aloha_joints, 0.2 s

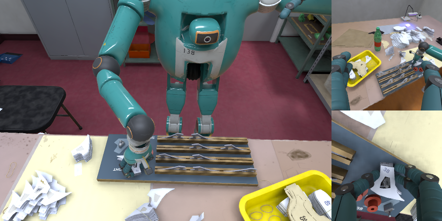R joints 61 32 -41 68 48 -100 90, 551 -223 47, 0 -17 -99, 57 -81 14, 26, tips 0 -21 146, 12 22 147, -12 21 147. L joints 49 83 11 136 -92 77 -47, 405 221 497, 76 -41 -50, -44 -90 7, 126, tips 0 75 145, 12 -74 147, -12 -74 147. Torso joints 481. Base. Camera 881 -97 716, -67 -4 -74, -5 100 -1
[0.862, 1.454, 0.190, 2.368, -1.598, 1.339, -0.815, 1.00, 0.000, 0.075, 0.145, 0.012, -0.074, 0.147, -0.012, -0.074, 0.147, 1.066, 0.552, -0.721, 1.185, 0.829, -1.746, 1.571, 0.21, 0.000, -0.021, 0.146, 0.012, 0.022, 0.147, -0.012, 0.021, 0.147, 0.481, 0.000, 0.000, 0.000]

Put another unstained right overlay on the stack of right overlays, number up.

[0.862, 1.454, 0.190, 2.368, -1.598, 1.339, -0.815, 1.00, 0.000, 0.075, 0.145, 0.012, -0.074, 0.147, -0.012, -0.074, 0.147, 1.063, 0.552, -0.722, 1.181, 0.826, -1.741, 1.569, 0.19, 0.000, -0.020, 0.145, 0.012, 0.022, 0.147, -0.012, 0.020, 0.147, 0.481, 0.000, 0.000, 0.000]
